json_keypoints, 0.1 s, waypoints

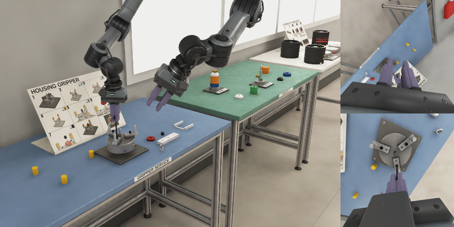R 422 -289 178, 0 0 -100, -22 98 0, 4. L 650 -18 346, 5 -57 -82, 32 -77 55, 22. Base. Camera 1638 402 727, -87 -33 -36, -35 94 -1
{"right": {"points": [421.6, -288.7, 297.7, 424.3, -300.5, 177.7, 418.9, -276.6, 177.8]}, "left": {"points": [644.7, 49.8, 444.1, 657.1, -34.8, 357.3, 643.3, -2.1, 333.9]}, "base": [0.0, 0.0, 0.000]}

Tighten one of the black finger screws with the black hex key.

{"right": {"points": [421.6, -288.5, 297.2, 424.2, -300.2, 177.2, 419.2, -276.6, 177.3]}, "left": {"points": [644.1, 49.1, 444.6, 656.5, -34.8, 357.1, 642.9, -1.9, 333.9]}, "base": [0.1, 0.0, 0.000]}
